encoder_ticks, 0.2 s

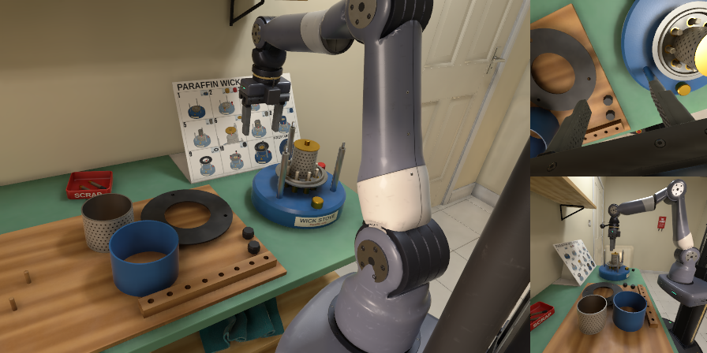R joints 22 29 74 0 76 0, 500 -178 254, 1 0 -100, -38 -92 0, 71. Torso joints 497. Base. Camera -44 524 650, 51 -69 -51, -77 -64 10
2300,2383,2889,2049,2915,2053,71,497,0,0,2048

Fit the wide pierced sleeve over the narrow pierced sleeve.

2231,2390,2878,2051,2919,2065,71,497,0,0,2048
